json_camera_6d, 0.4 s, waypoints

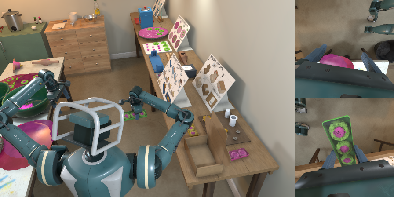R -77 95 1438, -6 61 79, -38 -74 55, 55. L -482 32 1335, 19 72 67, -13 69 -71, 110. Base. Camera 1156, -6 -80 -60
{"right": {"position": [-0.077, 0.095, 1.438], "rotation": [-0.923, 0.265, -0.277, -0.379, -0.744, 0.551], "gripper": 0.055}, "left": {"position": [-0.482, 0.032, 1.335], "rotation": [0.974, -0.051, -0.222, -0.125, 0.694, -0.709], "gripper": 0.110}, "base": [0.000, 0.000, 0.000]}

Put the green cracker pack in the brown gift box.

{"right": {"position": [0.016, 0.129, 1.415], "rotation": [-0.990, 0.124, 0.062, -0.054, -0.758, 0.650], "gripper": 0.052}, "left": {"position": [-0.482, 0.032, 1.335], "rotation": [0.974, -0.051, -0.222, -0.125, 0.694, -0.709], "gripper": 0.110}, "base": [0.000, 0.000, 0.000]}
